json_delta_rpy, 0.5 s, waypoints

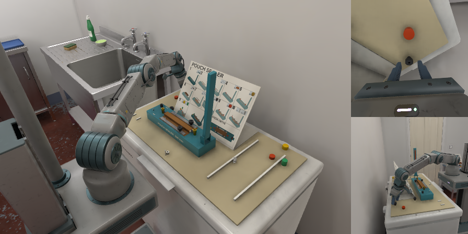R 721 352 47, 26 -19 -94, 59 81 0, 44. Base. Camera -73 -601 764, 48 66 -58, 78 -62 -6

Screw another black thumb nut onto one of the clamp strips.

{"arm": {"position": {"x": -0.2, "y": 0.1, "z": -10.1}}}
